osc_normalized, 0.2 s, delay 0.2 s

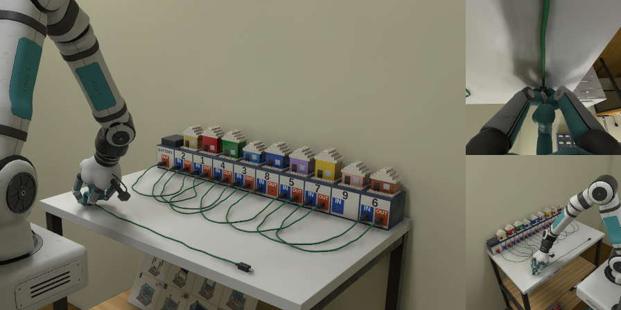R 446 266 14, 3 53 -85, -55 72 43, 17, tips 0 14 126, -14 8 106, 8 7 143, 16 -19 81, -10 -6 143. Base. Camera -357 -831 504, 76 60 -27, 62 -78 2

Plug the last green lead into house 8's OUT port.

[0.163, -0.090, 0.092, 0.011, 0.006, -0.331, 0.70, 0.000, 0.000, 0.000, 0.000, 0.000, 0.000, 0.000, 0.000, 0.000, 0.000, 0.000, 0.000, 0.000, 0.000, 0.000, 0.000, 0.000, 0.000]
